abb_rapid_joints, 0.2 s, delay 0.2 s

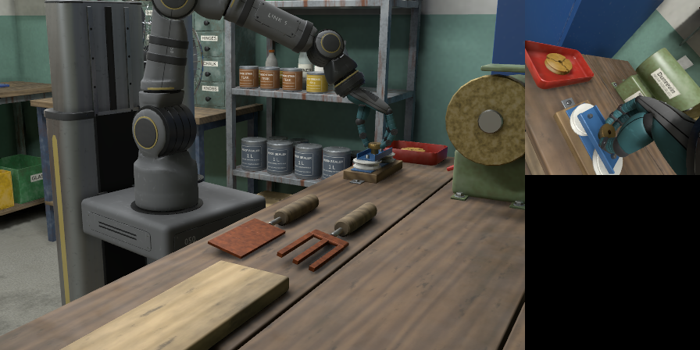R joints -6 -1 40 116 -22 32 36, 374 294 66, 0 0 -100, 90 43 -1, 20, tips 11 24 104, 19 57 105, 4 58 106. Torso joints 393. Base. Camera 1025 -797 312, -64 73 -25, 75 66 0
MoveAbsJ [-6.3,-1.1,39.7,116.0,-22.0,31.9,36.1], vmax, fine, tool0;
g_MoveTo 20.3;
Set_thumb [11.0,24.5,104.1];
Set_index [18.6,56.6,105.4];
Set_middle [3.6,58.1,105.6];
Set_torso [393.2];
Set_base [0.0,0.0,0.0];

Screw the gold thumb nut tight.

MoveAbsJ [-20.3,16.4,41.9,99.6,-50.7,73.0,103.7], vmax, fine, tool0;
g_MoveTo 5.4;
Set_thumb [15.1,38.4,100.1];
Set_index [17.6,46.9,102.8];
Set_middle [3.2,51.2,103.9];
Set_base [-0.1,0.2,0.0];
